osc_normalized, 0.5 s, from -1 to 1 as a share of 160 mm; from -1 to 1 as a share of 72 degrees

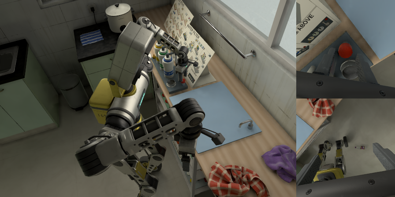R 368 -269 479, 0 0 -100, 0 -100 0, 110. L 224 484 104, 1 0 -100, -35 -94 0, 44. Base. Camera 412 -639 1158, -26 63 -74, 96 26 -12

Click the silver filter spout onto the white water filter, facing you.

[0.000, 0.000, 0.000, 0.000, 0.000, 0.000, -1.00, 0.432, -0.190, 0.234, -0.002, -0.001, 0.166, 0.19, 0.000, 0.000, 0.000]
